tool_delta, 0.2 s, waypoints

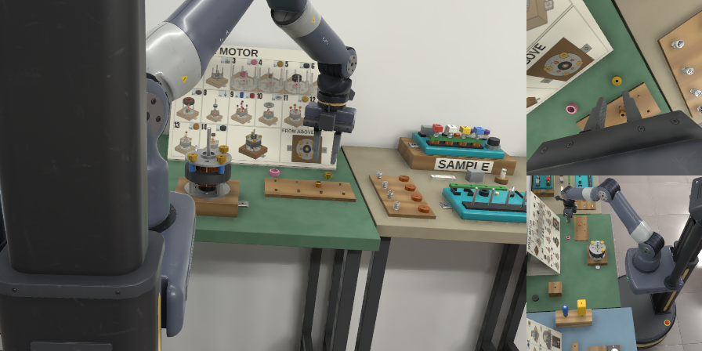R 174 431 1171, -1 100 0, 96 1 -28, 31. Base. Camera 491, 3 38 92, 100 -7 0

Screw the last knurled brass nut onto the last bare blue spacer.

R517510518499500471500 B499500500
